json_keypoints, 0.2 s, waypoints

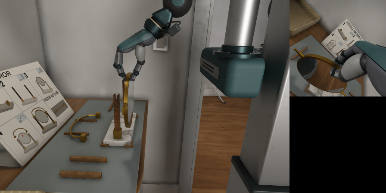R 81 412 285, 8 6 -100, -2 100 6, 5, tips 16 39 124, 21 59 125, 4 59 125. Base. Camera -478 343 417, 94 4 -33, 5 -100 2
{"arm": {"points": [71.9, 404.5, 404.6, 81.6, 399.1, 284.5, 81.1, 424.3, 285.9], "thumb": [16.2, 38.8, 123.6], "index": [20.9, 58.8, 125.0], "middle": [4.5, 59.2, 124.6]}, "base": [0.0, 0.0, 0.000]}

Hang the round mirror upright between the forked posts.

{"arm": {"points": [72.0, 404.2, 405.8, 81.6, 401.5, 285.8, 81.2, 421.5, 287.0], "thumb": [17.3, 51.8, 119.0], "index": [20.4, 49.4, 121.7], "middle": [4.9, 55.4, 123.3]}, "base": [57.9, 0.0, 0.000]}
